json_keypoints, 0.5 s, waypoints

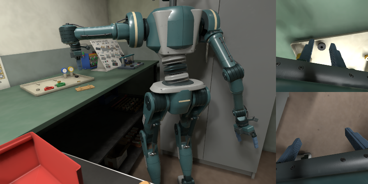R -156 -444 494, -27 -21 -94, -96 -5 29, 110. L 319 569 974, 0 0 -100, -96 -27 0, 39. Base. Camera -870 368 1181, 93 -16 -34, -19 -98 -5
{"right": {"points": [-122.7, -419.0, 606.4, -93.5, -441.1, 474.9, -217.7, -447.8, 512.8]}, "left": {"points": [319.5, 569.3, 1094.5, 290.9, 561.0, 974.5, 347.9, 577.1, 974.4]}, "base": [0.0, 0.0, 0.000]}

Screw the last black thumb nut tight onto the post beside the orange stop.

{"right": {"points": [-122.7, -418.7, 606.4, -93.4, -440.9, 475.0, -217.6, -447.5, 512.8]}, "left": {"points": [306.5, 595.9, 1069.3, 279.7, 583.2, 949.3, 332.7, 609.6, 949.3]}, "base": [-0.1, -0.1, 0.000]}
